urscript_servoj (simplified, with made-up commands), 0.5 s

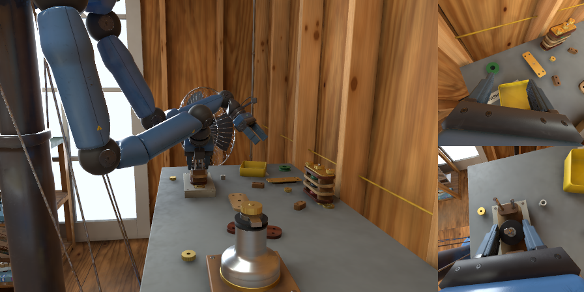R joints -34 3 106 28 -88 129, 387 122 939, 0 57 -82, 100 -1 0, 49. L joints 20 20 89 38 -82 126, 652 281 997, 58 -43 -69, -61 -79 -2, 70. Torso joints 747. Base. Camera 312 -972 1227, 13 97 -20, 99 -14 0
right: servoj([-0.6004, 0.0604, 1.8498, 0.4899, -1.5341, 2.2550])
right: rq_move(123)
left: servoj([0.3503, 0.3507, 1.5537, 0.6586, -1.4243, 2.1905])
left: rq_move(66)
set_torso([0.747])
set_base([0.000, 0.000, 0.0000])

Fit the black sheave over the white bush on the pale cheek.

right: servoj([-0.6005, 0.0607, 1.8486, 0.4897, -1.5331, 2.2546])
right: rq_move(82)
set_base([0.000, 0.000, -0.0002])
